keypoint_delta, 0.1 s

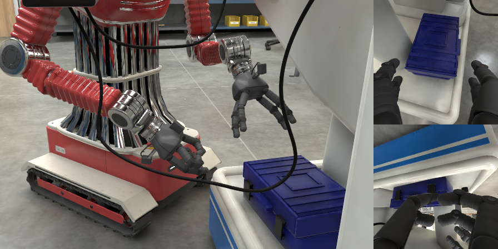R 43 437 885, 78 63 -7, 12 -3 99, 0, tips 0 0 147, 18 11 108, -18 11 109, -18 -11 109. L 198 347 948, 28 71 -65, -92 0 -39, 126, tips 18 72 147, 18 -73 147, -18 -74 147, -18 74 147. Camera 529, 0 34 94, 100 0 0

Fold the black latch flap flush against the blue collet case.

R481488513500499500500499500t500500500i500500500m500501500r500499501 L488495527t500502500i500500500m500500500r500500501
